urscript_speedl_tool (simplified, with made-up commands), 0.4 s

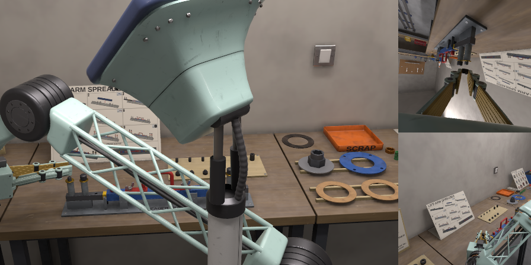R -426 720 1275, 81 16 57, -57 0 82, 20. Base. Camera 869, 0 42 91, 100 0 0

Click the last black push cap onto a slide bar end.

speedl(in_tool([0.046, 0.002, 0.015, 0.00, 0.00, 0.01]), a=5)
rq_move(255)
set_base([0.000, 0.000, 0.000])
